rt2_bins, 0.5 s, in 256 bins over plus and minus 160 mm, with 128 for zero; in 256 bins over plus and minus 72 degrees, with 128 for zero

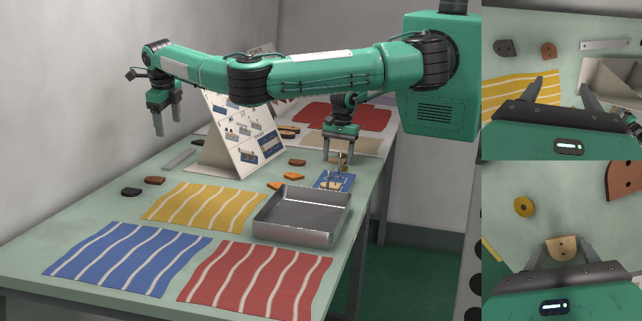R 389 -309 13, 1 0 -100, 100 -2 1, 68. L 743 210 173, 0 -31 -95, -8 -95 31, 77. Base. Camera -162 1934 614, 36 -90 -26, -92 -38 6

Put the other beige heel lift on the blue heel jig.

0 128 128 127 128 128 128 163 128 128 128 128 128 128 77 128 128 128
